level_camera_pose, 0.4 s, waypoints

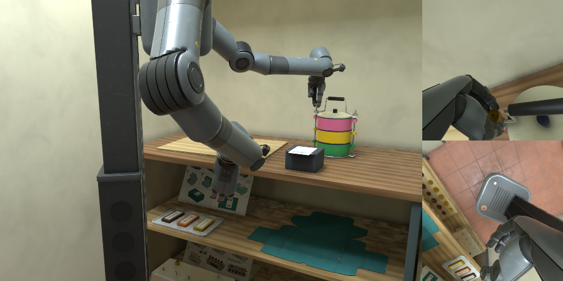R 47 358 1035, 0 36 93, -24 91 -34, 35, tips 17 21 124, 26 72 125, 6 73 124, -15 73 121. L 465 184 1588, 0 100 -1, -13 -1 -99, 17, tips 17 -28 124, 25 -63 124, 6 -60 125, -14 -43 57. Base. Camera 1244, 0 21 98, 100 1 0
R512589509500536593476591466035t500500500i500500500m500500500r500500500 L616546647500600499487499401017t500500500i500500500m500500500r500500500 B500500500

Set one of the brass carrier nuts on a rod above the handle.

L616546647500600500487499401002t501488497i500507498m500506497
